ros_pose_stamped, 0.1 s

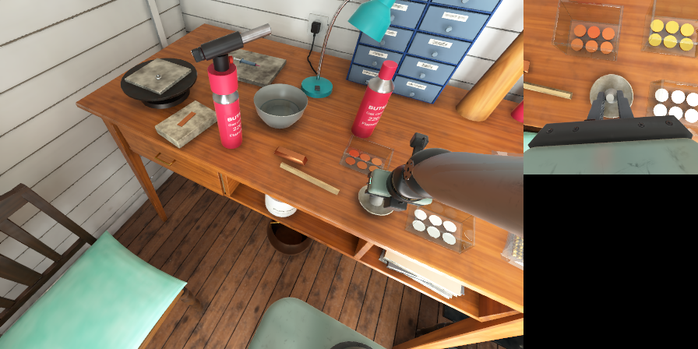R 414 86 46, 41 10 -91, 22 -98 0, 22. Camera -2 186 545, 53 29 -80, 48 -88 0
pose: {position: {x: 0.4140, y: 0.0864, z: 0.0459}, orientation: {x: -0.970, y: -0.108, z: -0.214, w: 0.026}}
gripper: {position: 0.0219}

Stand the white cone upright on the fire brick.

pose: {position: {x: 0.4128, y: 0.0931, z: 0.0760}, orientation: {x: -0.970, y: -0.110, z: -0.215, w: 0.027}}
gripper: {position: 0.0124}
